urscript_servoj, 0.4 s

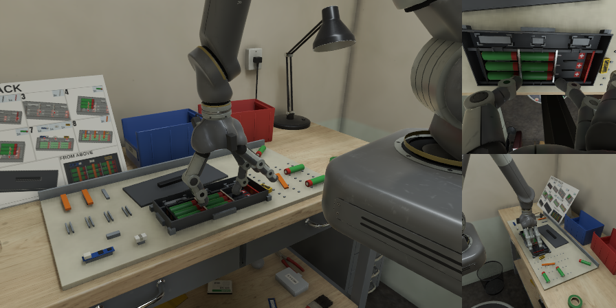R joints -42 31 -28 129 19 32 83, 449 104 64, -1 -4 -100, -15 -99 4, 62, tips 0 -44 176, 30 124 158, 0 41 178, -30 123 158. Torso joints 835. Base. Camera -79 515 436, 71 -59 -39, -64 -77 1
servoj([-0.7315, 0.5371, -0.4965, 2.2476, 0.3329, 0.5529, 1.4407])
rq_move(151)
set_thumb([0.000, -0.044, 0.176])
set_index([0.030, 0.124, 0.158])
set_middle([0.000, 0.041, 0.178])
set_ring([-0.030, 0.123, 0.158])
set_torso([0.835])
set_base([0.000, 0.000, 0.0000])

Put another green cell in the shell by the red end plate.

servoj([-0.6844, 0.5150, -0.6544, 2.2533, 0.3531, 0.6489, 1.5960])
rq_move(210)
set_thumb([0.000, -0.028, 0.176])
set_index([0.030, 0.125, 0.157])
set_middle([0.000, 0.024, 0.177])
set_ring([-0.030, 0.124, 0.157])
set_base([0.000, 0.000, 0.0002])
